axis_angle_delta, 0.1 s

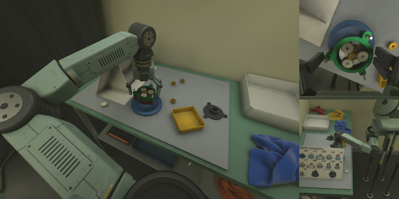R 619 176 89, 0 0 -100, 37 -93 0, 116. Base. Head 18 45. Camera 233 25 458, 67 22 -71, 31 -95 0

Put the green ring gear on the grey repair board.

position: 0.0 0.1 0.0; gripper: 9.6
base: 0.0 0.0 0.0
head: -0.1 0.0
